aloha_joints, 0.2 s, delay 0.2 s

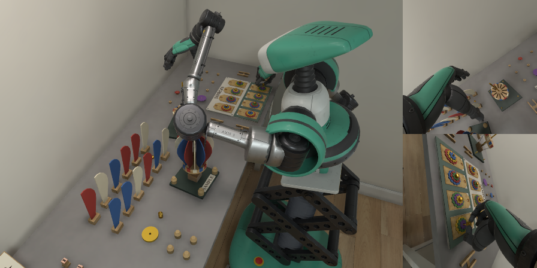R joints -29 24 63 130 80 -84 -70, 291 -476 33, 22 -25 -94, 72 69 -2, 2, tips 18 34 106, 19 58 108, 7 44 67, -10 42 60, -21 41 54. L joints 109 14 -56 97 60 -116 67, 499 -16 343, 0 0 -100, -100 0 0, 96, tips 15 12 123, 21 -106 124, 4 -106 125, -13 -107 122, -28 -104 102. Torso joints 173. Base. Camera 60 935 975, 27 -69 -68, -93 -37 0
[1.896, 0.242, -0.983, 1.687, 1.048, -2.017, 1.167, 1.00, 0.015, 0.012, 0.123, 0.021, -0.106, 0.124, 0.004, -0.106, 0.125, -0.013, -0.107, 0.122, -0.028, -0.104, 0.102, -0.503, 0.416, 1.104, 2.266, 1.389, -1.461, -1.222, 0.02, 0.018, 0.034, 0.106, 0.019, 0.058, 0.108, 0.007, 0.044, 0.067, -0.010, 0.042, 0.060, -0.021, 0.041, 0.054, 0.173, 0.000, 0.000, 0.000]

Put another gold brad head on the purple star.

[1.896, 0.241, -0.983, 1.686, 1.048, -2.016, 1.167, 1.00, 0.015, 0.012, 0.123, 0.021, -0.106, 0.124, 0.004, -0.106, 0.125, -0.013, -0.107, 0.122, -0.028, -0.104, 0.102, -0.490, 0.385, 1.101, 2.236, 1.420, -1.442, -1.269, 0.00, 0.018, 0.035, 0.105, 0.019, 0.055, 0.106, 0.007, 0.044, 0.067, -0.010, 0.042, 0.059, -0.021, 0.041, 0.054, 0.173, 0.000, 0.000, 0.000]
